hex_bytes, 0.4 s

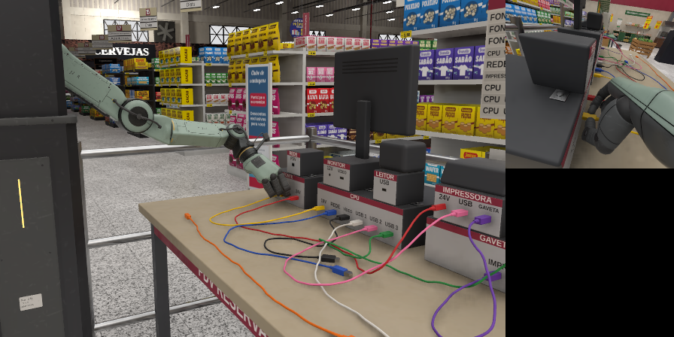R 98 358 1459, 45 88 11, 35 -6 -94, 0, tips 21 43 128, 25 68 131, 8 54 75, -14 52 67. Base. Camera 382, 0 18 98, 100 1 0

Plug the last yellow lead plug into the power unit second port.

7E48067C7800800800FE07C07468537E38C7874800800800800800800800800800
